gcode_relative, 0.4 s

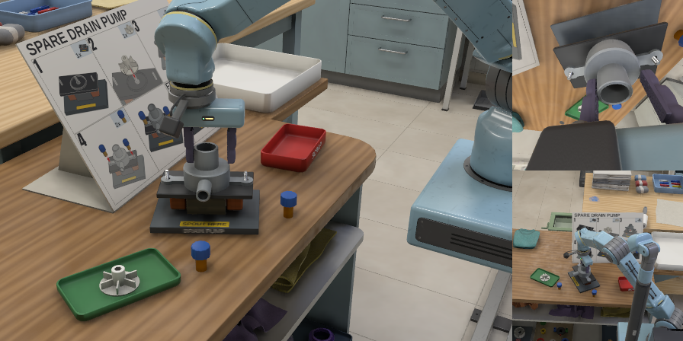R 477 409 110, 1 0 -100, -88 -48 -1, 52. Camera -48 1151 547, 43 -78 -46, -87 -49 1

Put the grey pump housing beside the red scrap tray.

G91 G1 X-0.6 Y-0.2 Z0.3 A0.0 B0.0 C0.0 S11.6
